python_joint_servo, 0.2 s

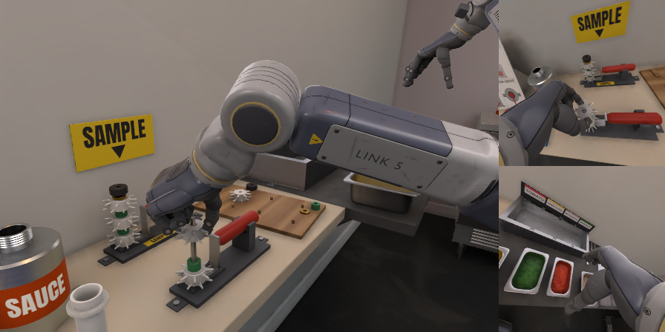R joints -62 89 51 102 -74 -99 -32, 484 -94 1098, 0 0 -100, 100 0 0, 96, tips 15 -12 123, 21 106 124, 4 106 125, -13 107 122, -28 104 102. L joints 88 67 -51 56 71 -69 1, 434 679 914, 24 -29 -92, -77 -64 0, 15, tips 15 -27 124, 15 -69 125, 7 -45 63, -11 -43 56, -22 -42 51. Torso joints 521. Base. Camera 60 867 1133, 75 -58 -30, -61 -79 2
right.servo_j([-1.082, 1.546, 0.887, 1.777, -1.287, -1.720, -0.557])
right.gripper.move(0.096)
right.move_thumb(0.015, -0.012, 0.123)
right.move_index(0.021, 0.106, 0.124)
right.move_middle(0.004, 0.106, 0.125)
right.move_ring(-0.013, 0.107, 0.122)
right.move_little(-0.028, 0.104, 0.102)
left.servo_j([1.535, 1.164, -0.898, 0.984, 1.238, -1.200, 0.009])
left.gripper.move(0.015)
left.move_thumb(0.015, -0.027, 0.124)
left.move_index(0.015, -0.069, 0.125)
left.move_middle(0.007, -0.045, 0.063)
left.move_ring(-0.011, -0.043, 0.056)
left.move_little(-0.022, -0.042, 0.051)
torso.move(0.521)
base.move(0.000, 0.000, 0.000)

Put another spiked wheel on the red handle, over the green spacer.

left.servo_j([1.530, 1.112, -0.901, 0.965, 1.219, -1.157, -0.032])
left.gripper.move(0.000)
left.move_thumb(0.015, -0.035, 0.122)
left.move_index(0.017, -0.060, 0.123)
